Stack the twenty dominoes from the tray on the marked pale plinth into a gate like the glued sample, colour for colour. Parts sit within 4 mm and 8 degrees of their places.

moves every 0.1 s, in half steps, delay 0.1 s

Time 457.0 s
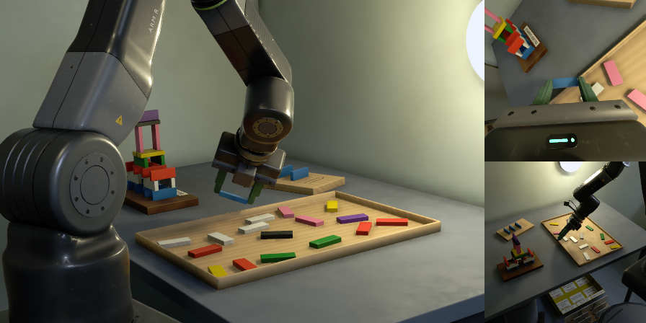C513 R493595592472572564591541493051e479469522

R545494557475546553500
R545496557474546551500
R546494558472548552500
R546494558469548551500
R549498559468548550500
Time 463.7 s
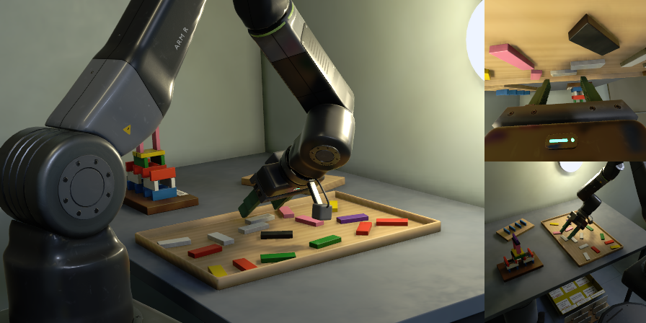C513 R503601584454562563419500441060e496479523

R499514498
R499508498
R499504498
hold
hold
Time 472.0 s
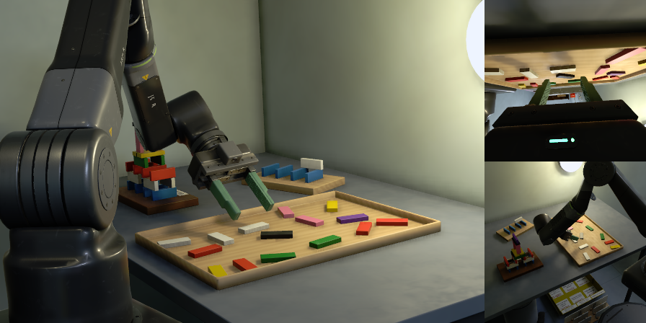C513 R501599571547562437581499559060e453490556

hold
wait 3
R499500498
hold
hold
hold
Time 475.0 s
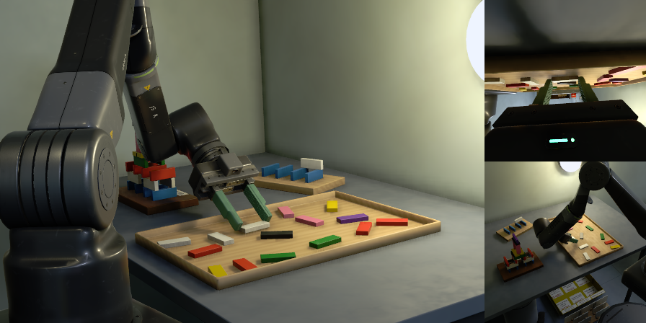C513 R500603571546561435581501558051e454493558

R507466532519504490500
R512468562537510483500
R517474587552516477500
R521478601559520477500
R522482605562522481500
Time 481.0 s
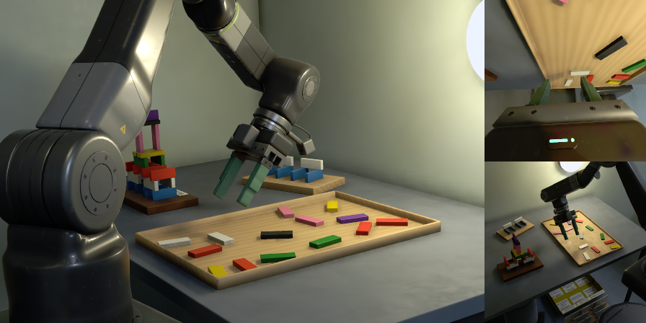C513 R490594573449578464558501418060e479483542

R484524443487504520500
R493518468492502510500
R497512488
R498506497498498501500
hold
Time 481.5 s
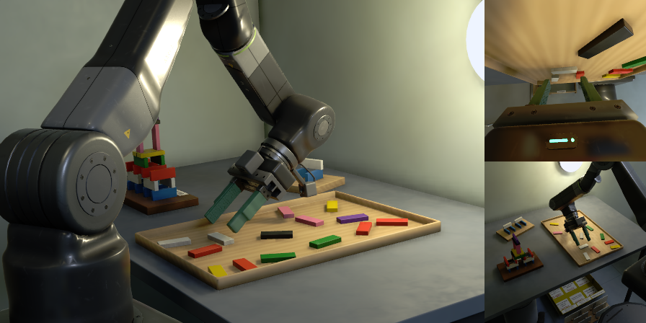C513 R486599558434562457554500416060e485488544

R501500497500500500500
hold
hold
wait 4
R500506500
R500514500
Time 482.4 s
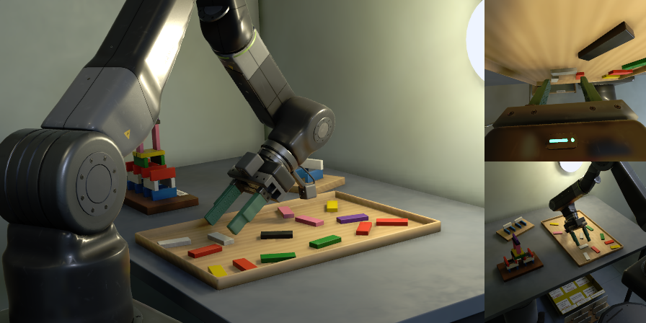C513 R486600558434561457555500416060e485489544

R500516500
R499512498
R499508498
R499504498
hold
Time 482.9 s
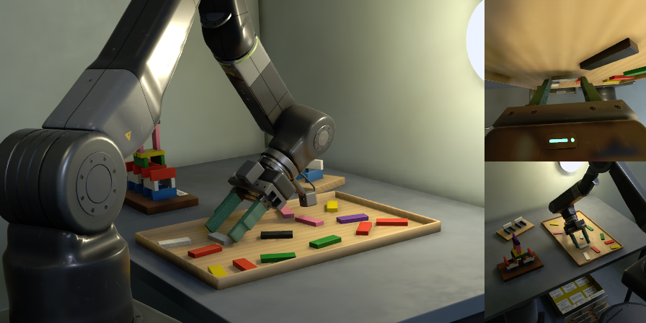C513 R486603558434561457555500416060e486491546

hold
R499500498502500499486
hold
hold
hold
R501496497
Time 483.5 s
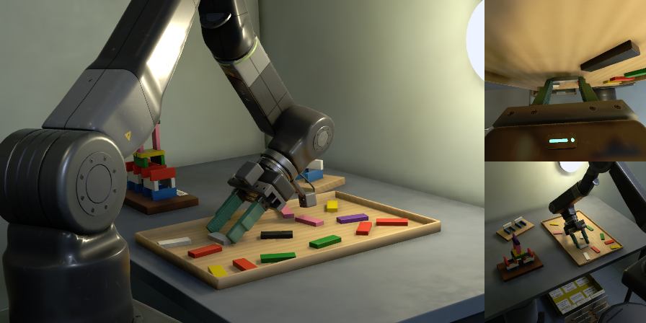C513 R486604558434562457555500416051e486491546

R501486497
R501476502499500498493
R504468517504498492504
R508464538511496483500
R518468567518494473500
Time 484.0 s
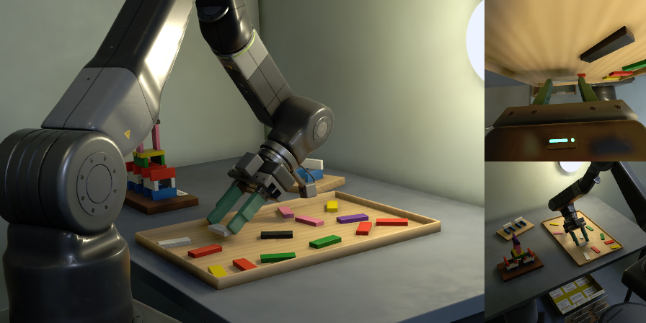C513 R487601559435563457555500416051e484488544

R526474593525492465500
R528480608530492459500
R528484611533492456500
R529486613533492456500
R532490613533492456500
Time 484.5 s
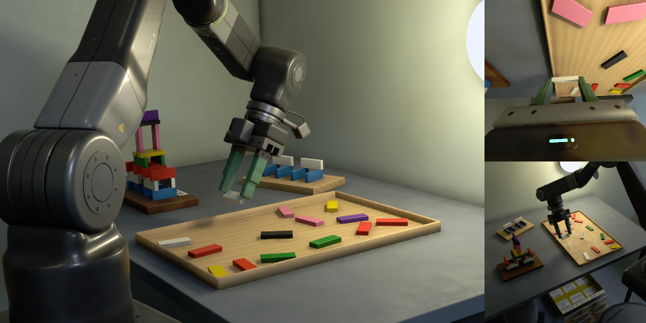C513 R493593585464589472561500421051e473481543

R532492613536490457500
R532492613536490457500
R530492614537492459500
R530496614537492459500
R532498613537490459500
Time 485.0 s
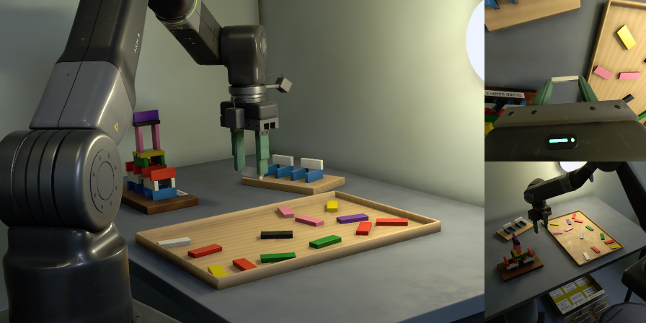C513 R501591617503600502567500426051e464482546

R532498613538490460500
R531500609540490462500
R527506599537492466500
R520510578530494473500
R514514553521494481500
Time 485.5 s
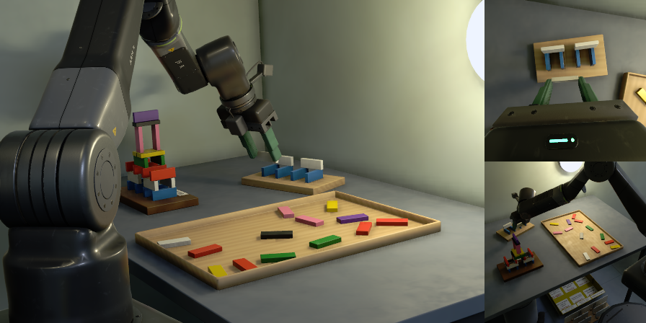C513 R508591645533588534573499431051e460490555

R506514527512496490500
R503512508
R502506499
hold
hold
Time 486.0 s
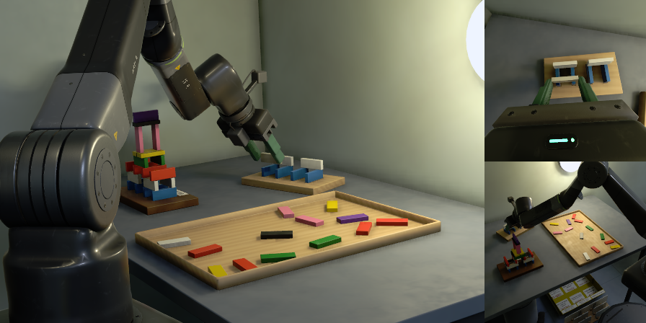C513 R511594656541579546575500434051e461495559

hold
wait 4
R501502497
R499506496503500501500
R499508496
R501506497
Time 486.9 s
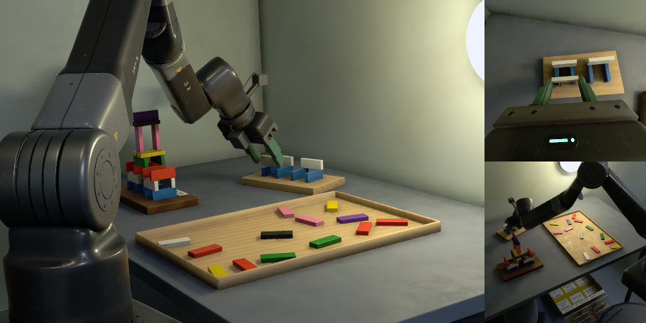C513 R511595656541578546575500434051e461495559

R501504497
hold
hold
R499498498
hold
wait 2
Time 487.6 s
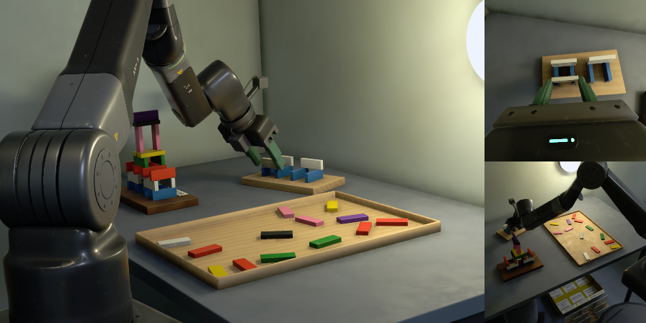C513 R511597656541578547575500434051e461496559

R501498497500500500510
R501498497500500500509
hold
hold
R498494497
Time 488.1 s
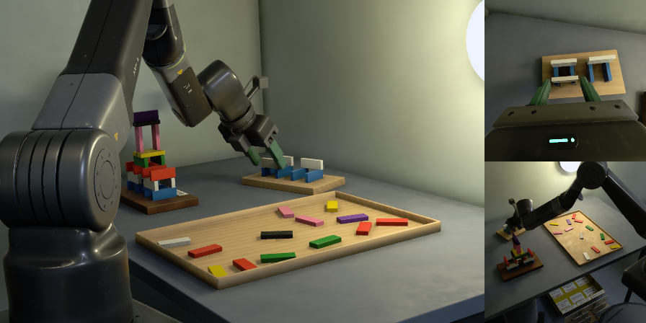C513 R511597656541578547575500434059e461496559

R498482497
R498468494497498499500
R491466475491496497500
R479470449480494492500
R466476419467492486500
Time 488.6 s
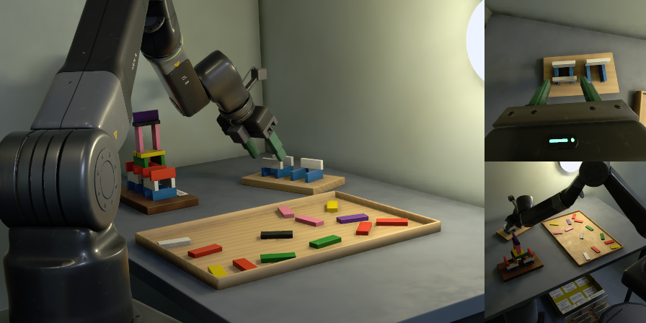C513 R510592653541579545576497435060e460492557

R457484394456488484500
R452492383450486485500
R452496381448486486500
R452498381447484489500
R451498379447484492500
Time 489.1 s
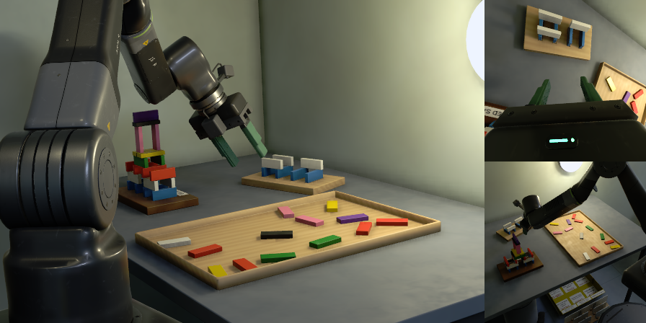C513 R499588626549585517580463452060e451481548

R451500379445486496500
R449502380444486499500
R449504380446486502500
R449504380446486505500
R451506379445486508500
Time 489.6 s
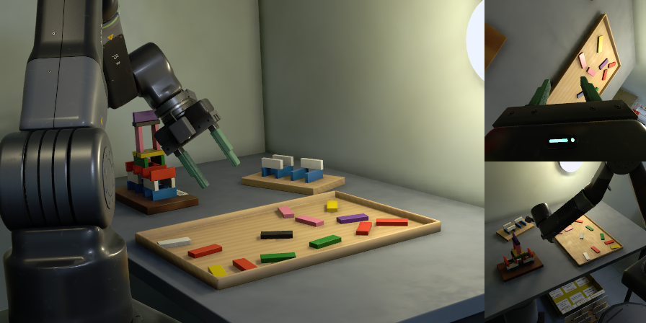C513 R487588597553584485582445485060e443475541

R451508382446488509500
R453510385448490513500
R455514393451492513500
R464518413460494512500
R474522438472496509500
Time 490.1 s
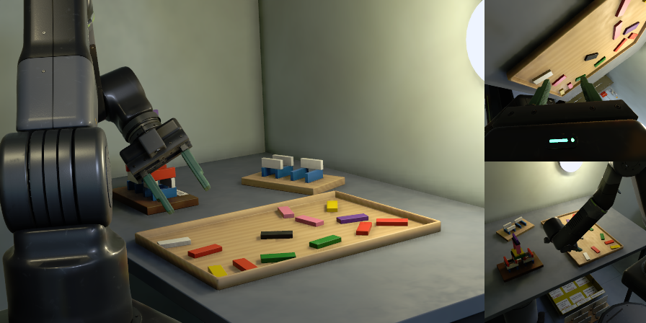C513 R474591566551572453586453521060e436474540

R487520466484498505500
R496512486
R499506496
hold
hold
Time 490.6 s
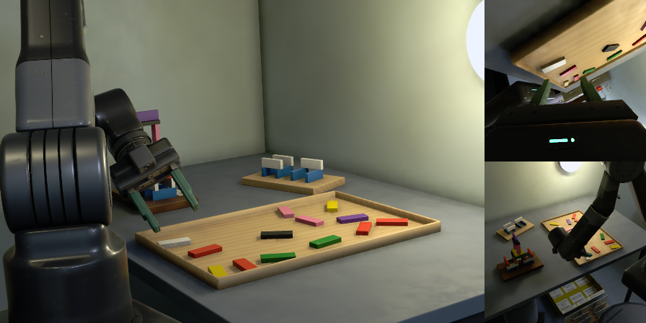C513 R470595554549565442587463531060e433477543

hold
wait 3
R500508500
R500516500
R500518500
R500514500
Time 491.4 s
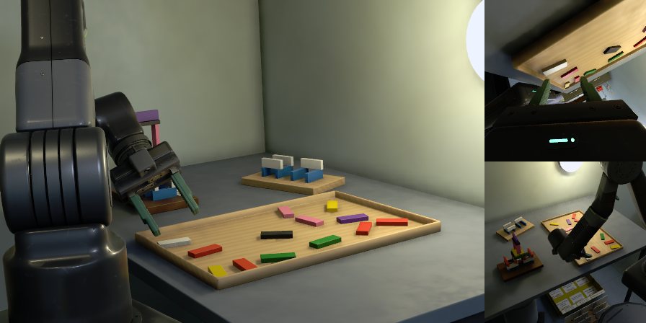C513 R470597554549565442587463531060e433479545

R499508498
R501504497
R504500499
R510500501
R514500503
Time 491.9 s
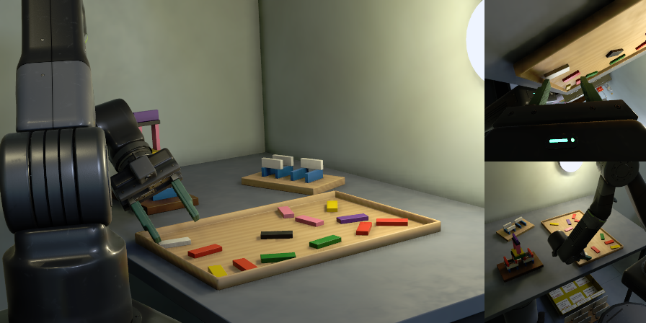C513 R470599555549565442587463531060e433480546

R517500503
R514500503
R508498502
R504492499
R501484497500500500500
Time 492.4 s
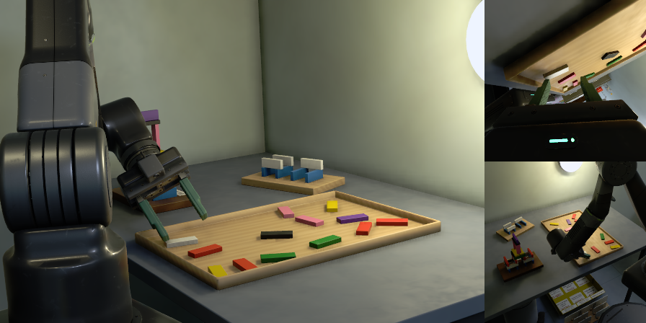C513 R473599556548565442588463531060e435480547

R498488497497500507500
R497496499490502514500
R496502501480502525500
R491506501474502534500
R491508501477502534500
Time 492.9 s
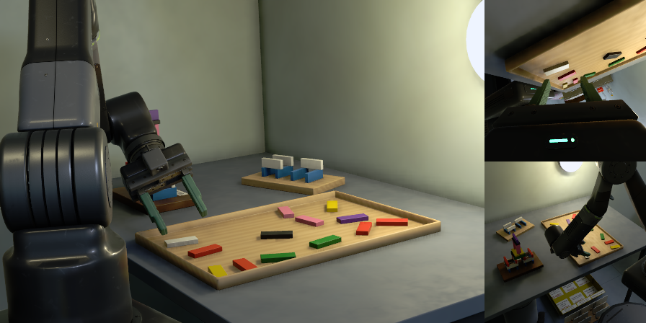C513 R472598556541565436591475533060e437481547

R493508500480502528500
R496506498487502516500
R499506498496502508500
R499504498499500503500
hold
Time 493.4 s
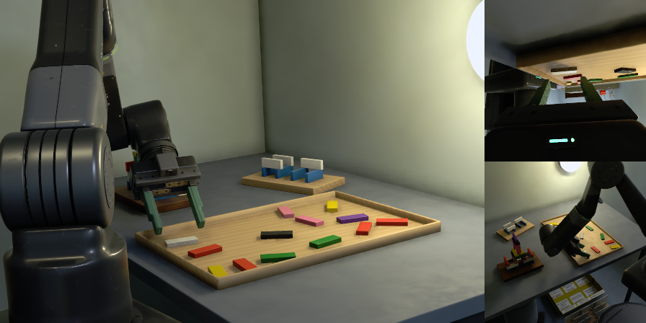C513 R471600556526562426594500533060e441486553

hold
hold
R501498497
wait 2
R501506497500502500500
R501514497
R502516499
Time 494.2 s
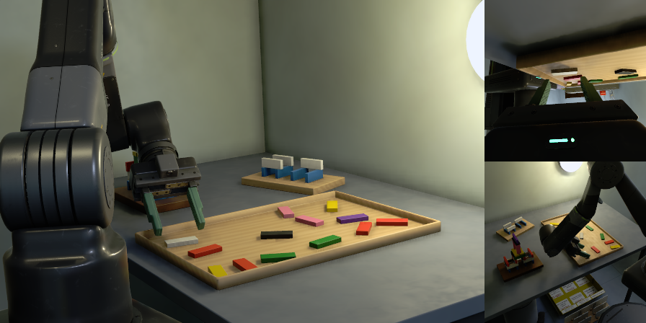C513 R471600556526562425594500533060e441486553

R502514499
R501508497
R499504498
hold
hold
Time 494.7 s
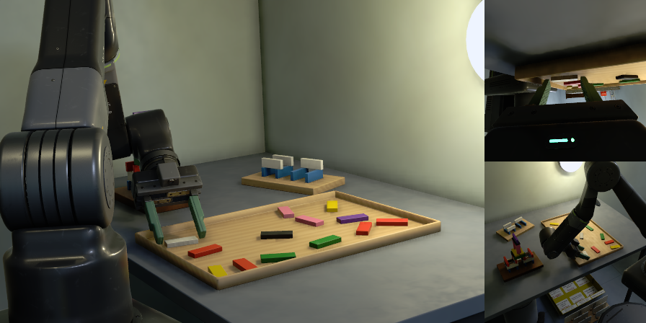C513 R471604556526561425595500533060e441489555

hold
R501498497502500499486
hold
hold
hold
hold
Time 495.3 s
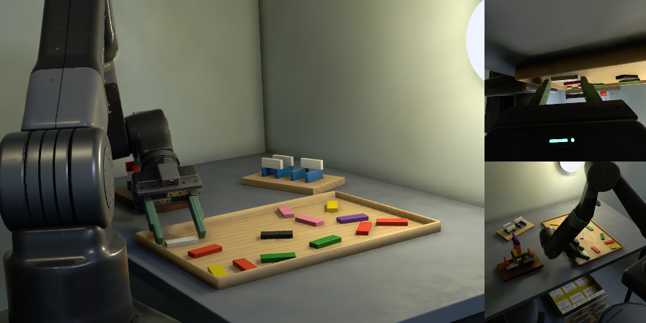C513 R471604556526562426595500533053e441488555

hold
R499494498
R499482498500500500493
R506472506503502498504
R516466521512502492500
R531466544525506483500
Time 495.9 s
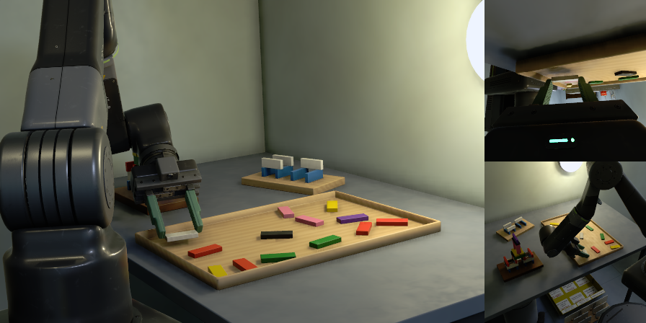C513 R471601557526562426595499533051e442486553

R546470570538510475500
R558476588548512471500
R564482597555514471500
R566486600557516474500
R568488599559518477500
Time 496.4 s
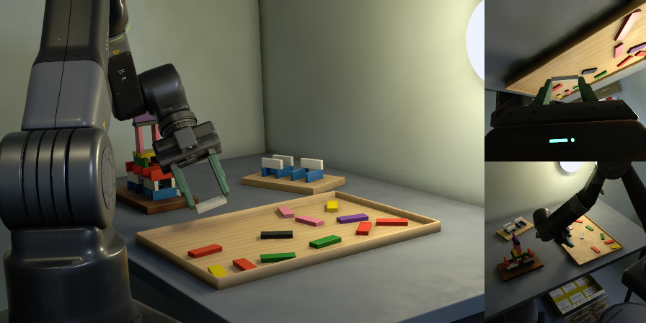C513 R482594575534577446594472519051e446480547

R566490600560520482500
R565490598562520485500
R565492598562522488500
R564494601562522492500
R564496601563522497500
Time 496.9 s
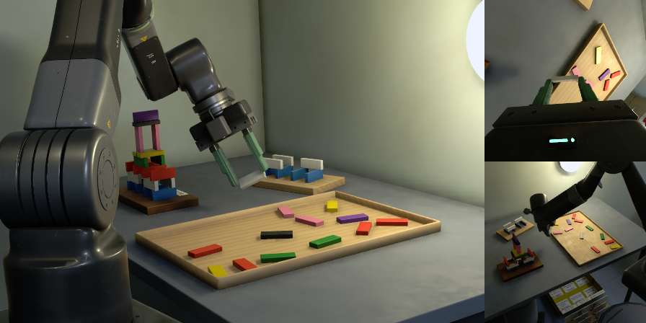C513 R500591602542590486587456480051e454479545

R564498601563522501500
R564500597563520504500
R562502593559518506500
R551508581552516509500
R539514563540512510500
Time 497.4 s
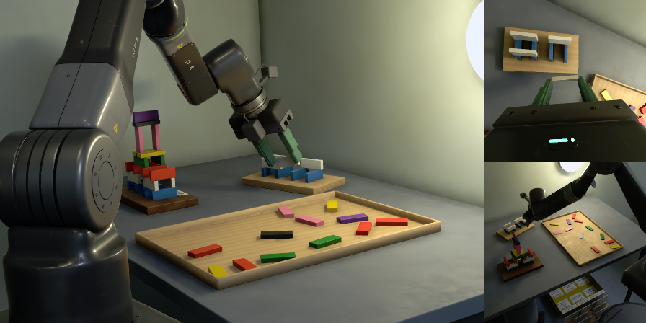C513 R519591633543585532578483440051e464484549

R525514538526506507500
R511512517512502504500
R502508503
R499504498502500499500
hold
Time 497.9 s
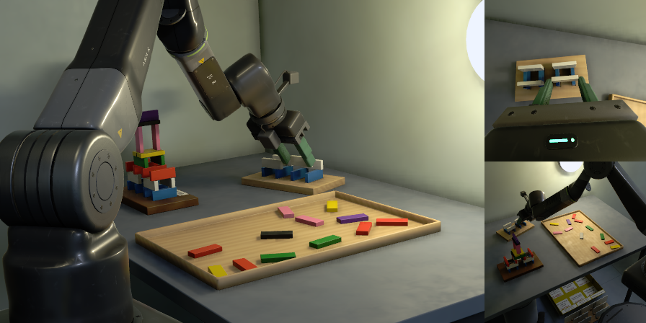C513 R525594643541579546575500434051e469490553

hold
hold
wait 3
R499502496
R499508496
R499508496498500501500
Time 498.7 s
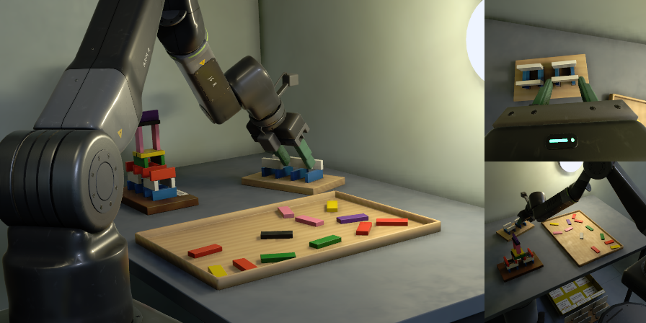C513 R525595643541579546575500434051e469490553

R501506497
R499504498
hold
hold
hold
R501498497502500499510
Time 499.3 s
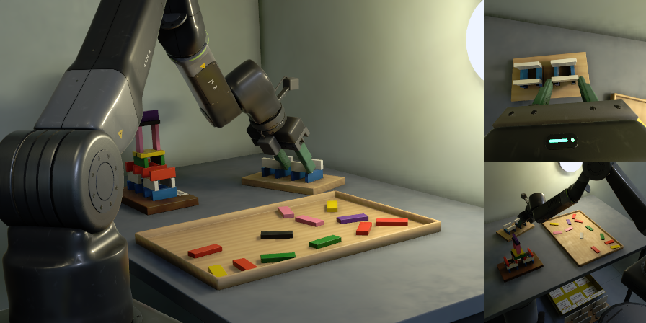C513 R525597643541579546575500434051e469491554

R501498497502500499509
hold
hold
hold
hold
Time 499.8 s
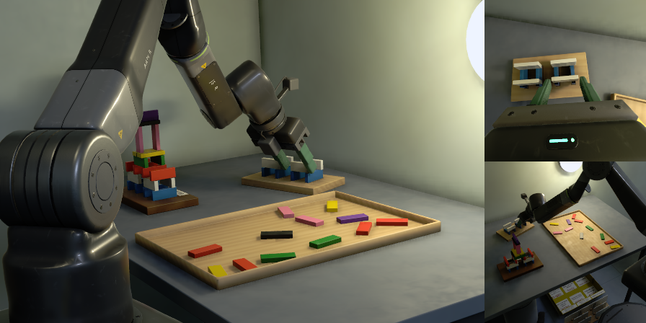C513 R525597643541579546575500434057e470491554

R499488498
R499472498
R501462487495494496500
R507466467484486487500
R512476442470474477500
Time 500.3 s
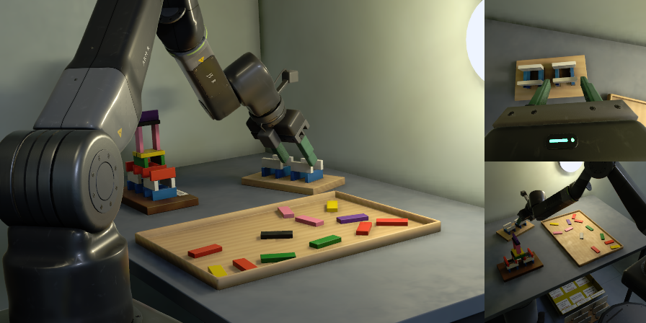C513 R525593643541579546575499434060e469489551

R518484421459462470500
R521492409449456467500
R524498405446454466500
R522500406444454470500
R523502404442454474500
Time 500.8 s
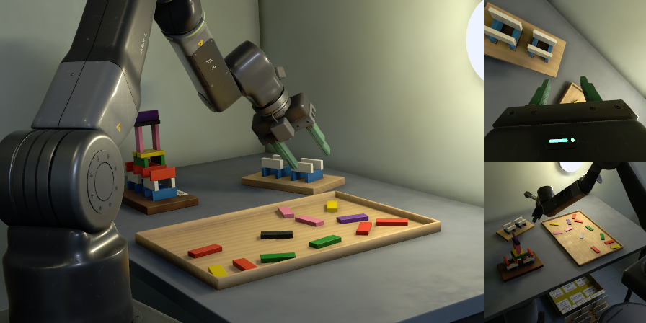C513 R531589621550581530586456474060e469481544

R523504404441454476500
R521506405441454479500
R522506406438454483500
R522508406438456486500
R521510405437456489500
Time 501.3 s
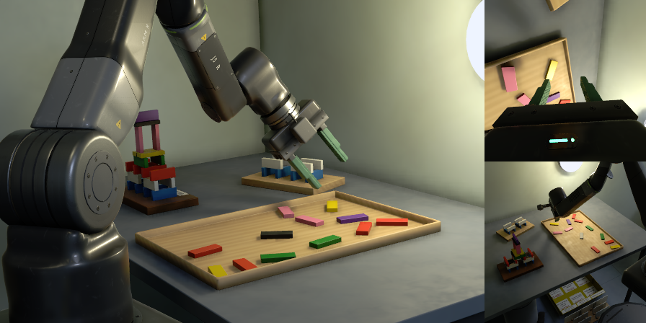C513 R536590598559580511573441535060e471476537

R521512405435456493500
R521516409436458494500
R521520412438462498500
R517524424447468499500
R512526442460476500500
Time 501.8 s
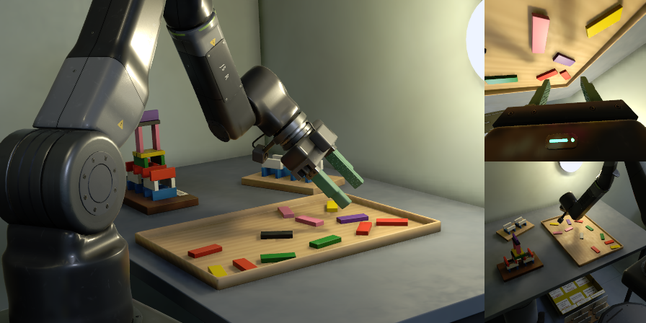C513 R543595571566574488539479590060e476476535

R506524462474484500500
R502516482488494501500
R501508494
R499502498500500500500
hold
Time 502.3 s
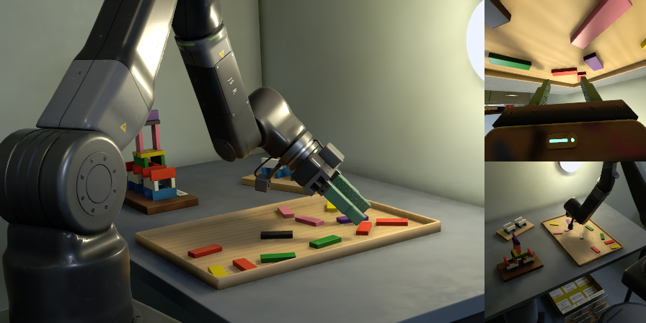C513 R546600562568571481527500596060e480480537

hold
hold
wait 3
R499506498500498500500
R497514499
R500516500500498500500
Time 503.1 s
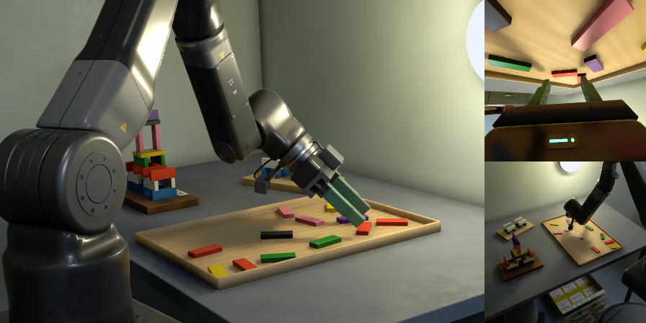C513 R545601562568571481526500596060e481480537

R500514500
R499508498
R499504498
hold
hold
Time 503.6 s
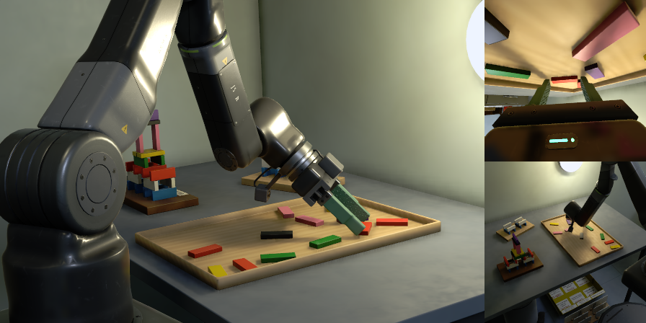C513 R545604563568571482526500597060e482482539

hold
R499500498500500500486
hold
hold
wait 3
R501492497500500500493
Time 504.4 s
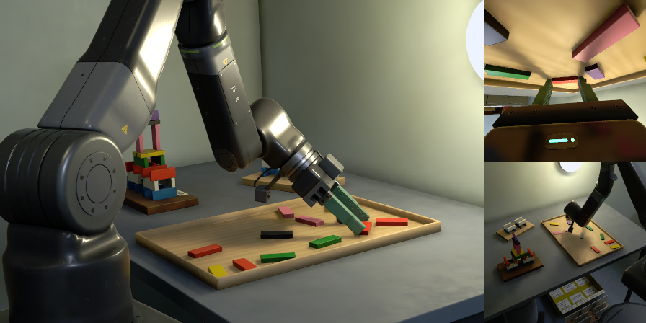C513 R545604563568571482526500597051e482482539

R501480497500500500504
R496470505501502502500
R492464517503502508500
R488464537505506516500
R482468560508510526500
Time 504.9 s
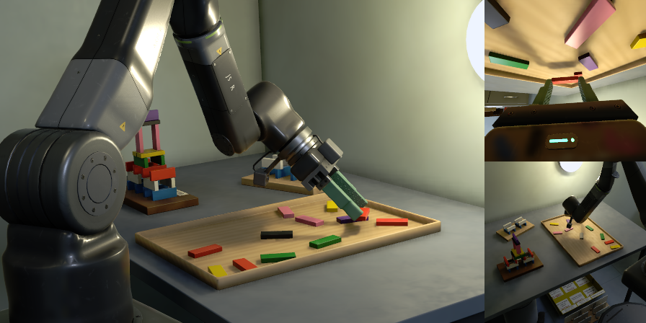C513 R544598565565574482527500596051e479479537

R474472580512510536500
R467476591515512541500
R464478598516514542500
R464482601517514544500
R463484604521514546500
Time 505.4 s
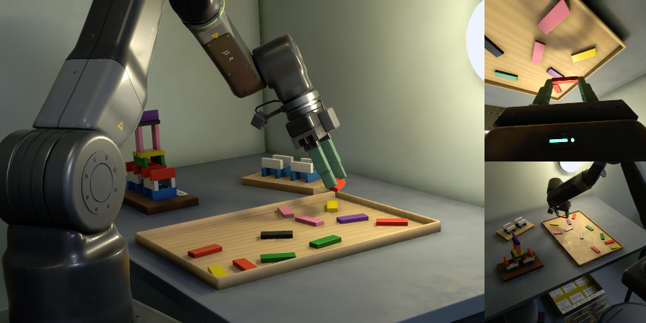C513 R537592587537592485537500593051e474479539

R462484606523514545500
R464486608524514544500
R465488607524516544500
R466490604527516544500
R466490604529516543500
